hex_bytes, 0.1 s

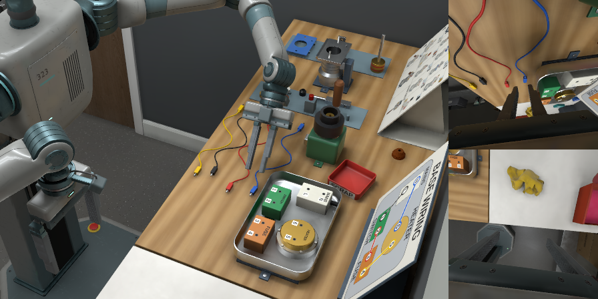R -302 984 776, 0 100 0, -46 0 -89, 128. L 79 1183 1184, -25 73 -64, 92 -2 -38, 27. Base. Camera 1245, 0 69 73, 100 0 0

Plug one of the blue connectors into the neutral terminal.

8008008008008008000008067F4813800800800CA4800800800
